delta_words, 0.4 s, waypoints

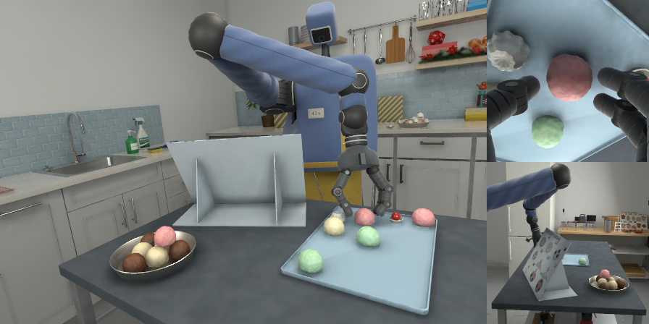R 307 325 767, -2 95 -30, 100 -1 -7, 59, tips 0 -41 176, 15 40 178, -15 40 178. Camera 371, -2 20 98, 100 9 0

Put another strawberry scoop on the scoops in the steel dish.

R down 8 tipaway 0 open 1t500500500i500500499m500500500
